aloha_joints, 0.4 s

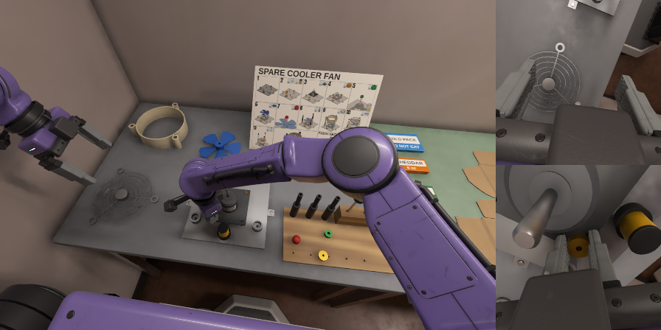R joints 100 -20 56 75 -50 -68 152, 383 160 41, 0 0 -100, -75 -67 0, 24. L joints 149 103 50 116 -27 -127 -13, 381 396 273, 6 -37 -93, -99 -17 1, 94. Torso joints 775. Base. Head 8 54. Camera 122 10 682, 58 8 -81, 13 -99 0
[2.609, 1.805, 0.878, 2.024, -0.476, -2.212, -0.224, 1.00, 1.741, -0.341, 0.980, 1.310, -0.874, -1.179, 2.657, 0.26, 0.775, 0.000, 0.000, 0.000, 0.134, 0.942]

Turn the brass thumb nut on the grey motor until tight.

[2.609, 1.801, 0.881, 2.022, -0.471, -2.215, -0.220, 1.00, 1.678, -0.301, 1.048, 1.309, -0.949, -1.258, 2.159, 0.39, 0.773, 0.000, 0.000, 0.000, 0.134, 0.942]
